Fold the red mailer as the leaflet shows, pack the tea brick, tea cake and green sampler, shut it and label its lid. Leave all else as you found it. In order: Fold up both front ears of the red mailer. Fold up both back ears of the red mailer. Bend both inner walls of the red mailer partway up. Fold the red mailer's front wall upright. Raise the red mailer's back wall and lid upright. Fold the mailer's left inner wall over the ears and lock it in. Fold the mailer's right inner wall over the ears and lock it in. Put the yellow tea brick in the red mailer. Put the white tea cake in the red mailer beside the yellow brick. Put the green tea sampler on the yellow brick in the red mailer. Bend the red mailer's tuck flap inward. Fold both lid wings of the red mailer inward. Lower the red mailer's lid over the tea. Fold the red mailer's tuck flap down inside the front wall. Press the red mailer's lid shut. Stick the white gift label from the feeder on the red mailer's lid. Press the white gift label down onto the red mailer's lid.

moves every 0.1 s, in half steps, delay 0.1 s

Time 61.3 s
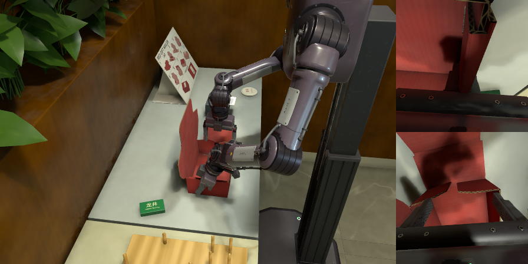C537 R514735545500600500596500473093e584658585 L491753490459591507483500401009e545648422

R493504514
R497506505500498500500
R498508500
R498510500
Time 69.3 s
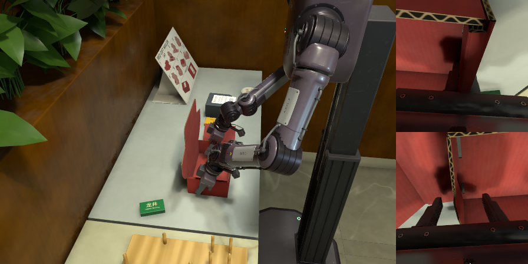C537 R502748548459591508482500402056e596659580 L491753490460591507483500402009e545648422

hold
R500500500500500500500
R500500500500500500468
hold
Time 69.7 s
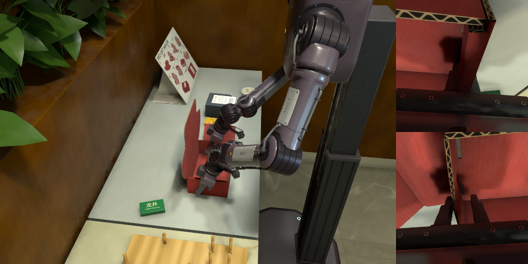C537 R501749548459591507483500402017e596659580 L491753490460591507483500402009e545648422

hold
hold
R500502502
R500510500
R500520500
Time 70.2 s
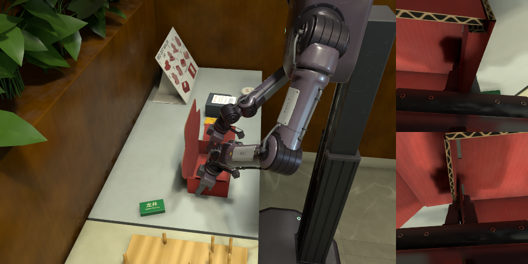C537 R501750548459591507483500402007e595659579 L491753490460591507483500402009e545648422

R498522500
R498522500
R500520500
R500516500
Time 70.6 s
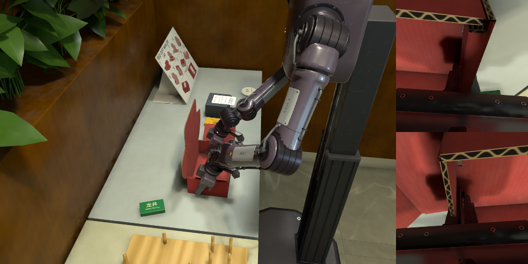C537 R501754548458591507482500402007e594659578 L491753491460591507483500402009e545648422

R500516500
R500518502
hold
hold
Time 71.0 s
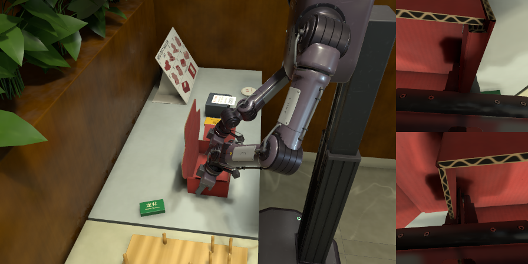C537 R501754548458590508482500402007e593659578 L491753491460591507483500402009e545648423

hold
R496502501500500500500
hold
hold
hold
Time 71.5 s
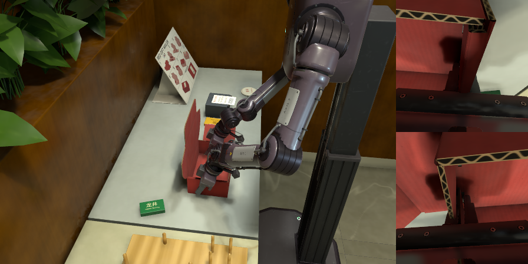C537 R501754548458590508482500402007e594659578 L491753491460591507483500402009e545648422

R498500500
hold
hold
hold
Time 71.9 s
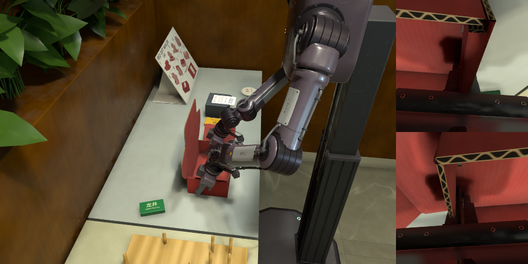C537 R501754548458590508482500402006e594659578 L491753491460591507483500402009e545648422

hold
R500502500500500500523
hold
hold
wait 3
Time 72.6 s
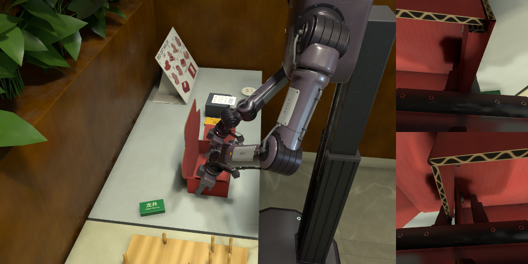C537 R501754548458590508482500402029e594659578 L491753491460591507483500402009e545648422

R501500504
R501496504500500498500
R500482502
R500460500
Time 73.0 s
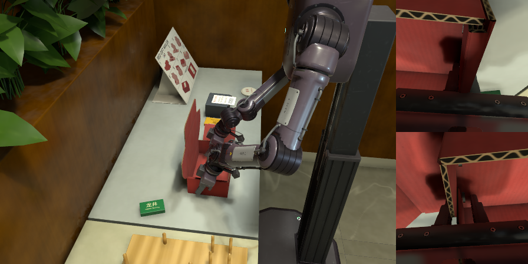C537 R501753549458591507482500402030e595659579 L491753491460591507483500402009e545648422

R502444500500500498500
R502436500501500496500
R504432501500500494495
R512432497498500492500
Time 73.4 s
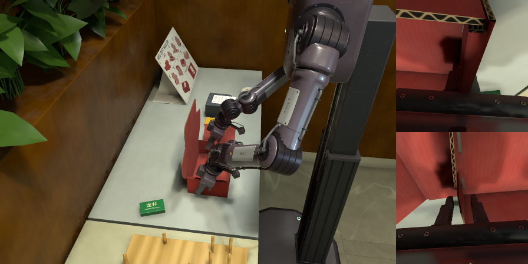C537 R502740548460591507482500402030e599658582 L491753491460591507483500402009e545648422

R515444511498500492491
R516468531
R515486558499500496492
R514492587
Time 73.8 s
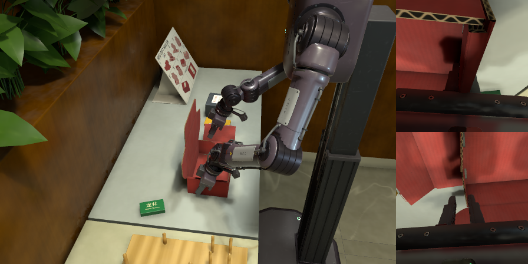C537 R506730553464593506483500402018e605656585 L491753491460591507483500402009e545648422

R513494602499500496496
R514498604
R515508601
R516520597
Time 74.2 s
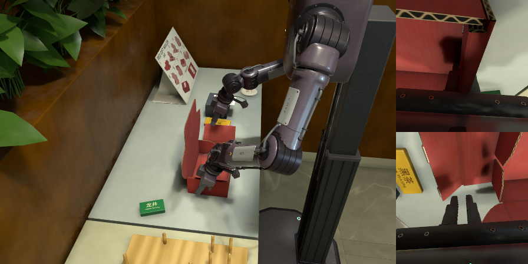C537 R509729575466594506483500402014e614654582 L491753491460591507483500402009e545648422

R514534579
R509548553
R504558532
R500566515
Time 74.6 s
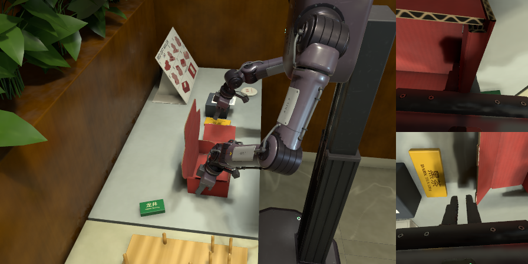C537 R512737590466594506483500402014e613654582 L491753491460591507483500402009e545648422

R499562502
R500552500
R499536490
R496516476
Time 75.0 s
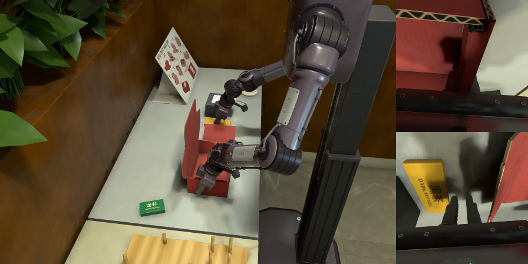C537 R512750591466594506482500402014e609656582 L491753491460591507483500402009e545648422

R492500461
R490492453
R492486451
R492480451501500498500
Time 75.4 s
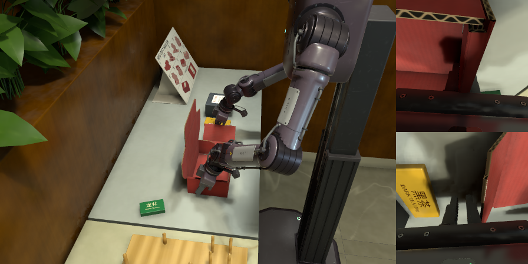C537 R510750583466594506482500402013e608656580 L491753491460591507483500402009e545648422

R490472451
R491468455500500500500
R492466459
R492466461
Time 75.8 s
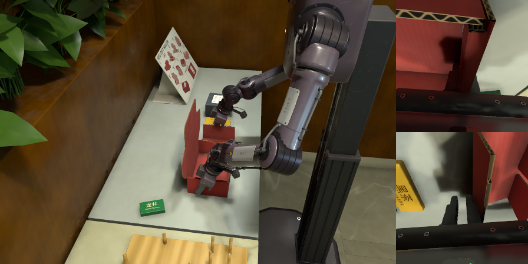C537 R509743573467594506482500402013e609656578 L491753491460591507483500402009e545648422

R491466457
R490470451
R489476449
R489480447
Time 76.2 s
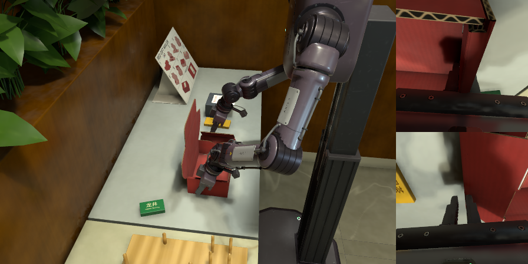C537 R507736563467594506482500402013e608656578 L491753491460591507483500402009e545648422

R492488459
R495496481
hold
hold
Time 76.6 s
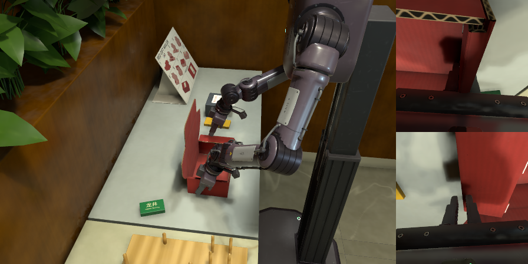C537 R506733557467594506482500402013e606657579 L491753491460591507483500402009e545648422

hold
R495502489
R491500480500500500523
R491500480
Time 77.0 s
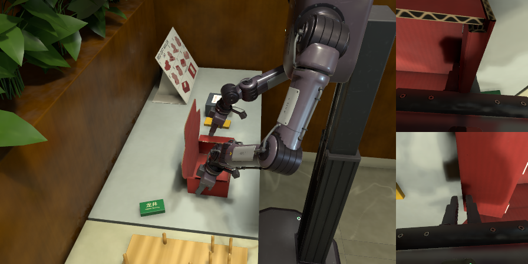C537 R505733555467594506483500402013e605657578 L491753491460591507483500402009e545648422

R492500485500500502540
R494502493500500502540
R496502499500500500540
R498502500500500500540
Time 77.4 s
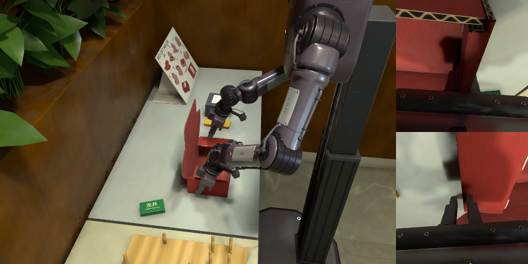C537 R505732552466594506483500402030e604658578 L491753491460591507483500402009e545648422

R498502500500500500540
R498504499500500500528
hold
R500502500
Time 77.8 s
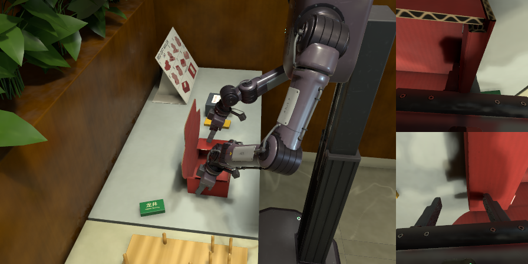C537 R504733552466594506483500402080e604658578 L491753491460591507483500402009e545648422

R500504498
R498516490
R495530479
R495538481e482506492
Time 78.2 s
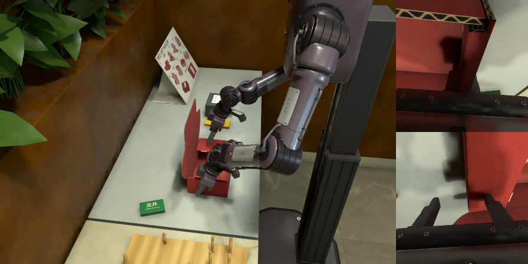C537 R504735550466594506482500402080e602658577 L491753491460591507483500402009e545648422

R497542488500500500486e484504494
R495544495501500506500
R490542501502500510460
R488540503502500510460
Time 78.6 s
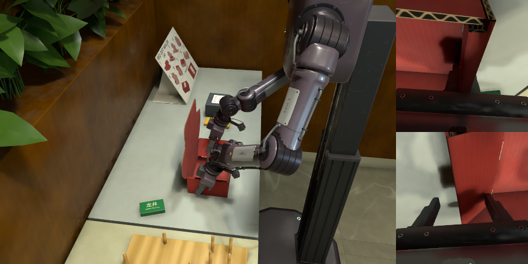C537 R503744548463593506483500402070e599659576 L491753491460591507483500402009e545648422

R489534505502500510467
R493520506
R497510511500502502473
hold
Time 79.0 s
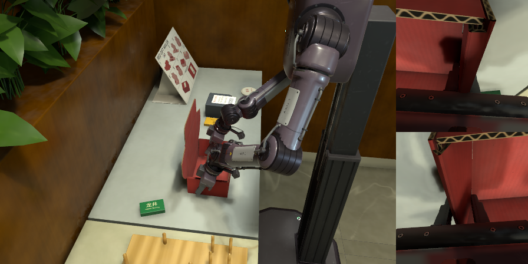C537 R501749547458591507483499401025e598659575 L491753491460591507483500402009e545648422

hold
hold
R497504503
R496514501502500500497
